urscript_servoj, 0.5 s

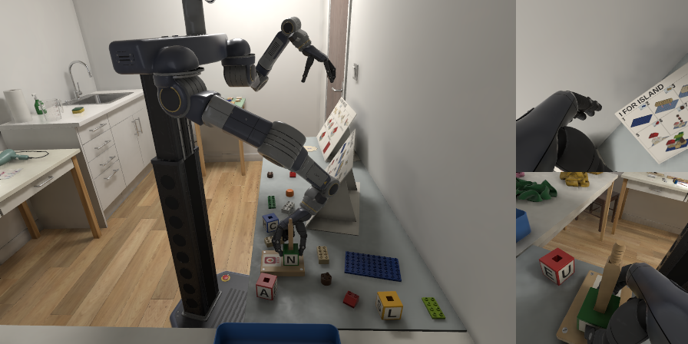R joints 7 67 -127 59 97 -91 -127, 363 -183 55, 11 -44 -89, -97 -24 0, 43, tips 16 19 124, 24 77 126, 6 77 125, -11 43 56, -22 42 51. L joints 93 80 -43 113 88 -101 13, 354 402 481, 0 0 -100, -100 0 0, 96, tips 15 12 123, 21 -106 124, 4 -106 125, -13 -107 122, -28 -104 102. Torso joints 679. Base. Camera 528 -925 688, -30 86 -42, 95 30 -6
servoj([0.1166, 1.1702, -2.2110, 1.0333, 1.7013, -1.5898, -2.2227]) # right
rq_move(142) # right
set_thumb([0.016, 0.019, 0.124]) # right
set_index([0.024, 0.077, 0.126]) # right
set_middle([0.006, 0.077, 0.125]) # right
set_ring([-0.011, 0.043, 0.056]) # right
set_little([-0.022, 0.042, 0.051]) # right
servoj([1.6287, 1.3937, -0.7508, 1.9660, 1.5373, -1.7694, 0.2297]) # left
rq_move(0) # left
set_thumb([0.015, 0.012, 0.123]) # left
set_index([0.021, -0.106, 0.124]) # left
set_middle([0.004, -0.106, 0.125]) # left
set_ring([-0.013, -0.107, 0.122]) # left
set_little([-0.028, -0.104, 0.102]) # left
set_torso([0.679])
set_base([0.000, 0.000, 0.0000])

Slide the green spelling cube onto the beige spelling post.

servoj([0.1156, 1.1683, -2.2101, 1.0302, 1.7002, -1.5898, -2.2235]) # right
rq_move(116) # right
set_thumb([0.015, 0.014, 0.124]) # right
set_index([0.024, 0.082, 0.125]) # right
set_middle([0.006, 0.082, 0.125]) # right
set_little([-0.021, 0.041, 0.051]) # right
servoj([1.6290, 1.3934, -0.7509, 1.9648, 1.5372, -1.7694, 0.2284]) # left
set_base([0.000, 0.000, -0.0001])
